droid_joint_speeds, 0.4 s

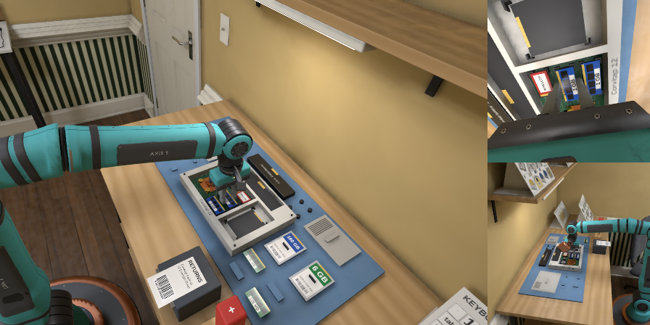R joints 23 -1 102 0 79 -97, 600 -229 48, 0 0 -100, -96 27 0, 29. Base. Camera 134 -617 743, 60 44 -67, 65 -75 8

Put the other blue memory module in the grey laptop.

[0.00, 0.01, 0.03, 0.00, -0.04, 0.00, 0.81, 0.000, 0.000, 0.000]
